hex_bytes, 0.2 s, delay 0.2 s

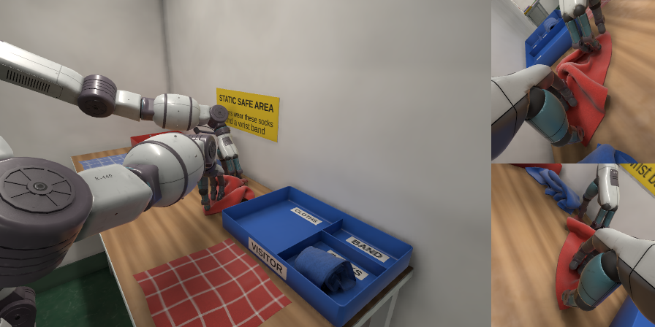R -114 447 806, 0 100 0, 31 0 95, 45, tips 21 25 153, 30 91 154, 6 90 154. L -63 447 1024, 8 99 6, -49 -1 87, 44, tips 21 -26 153, 30 -90 155, 6 -90 155. Base. Camera 477, 0 36 93, 100 -1 0

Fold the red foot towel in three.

7FF80181A8008008009F4800800800800800800800800800802800816800800800A018008008008008008008007F67F3800800800
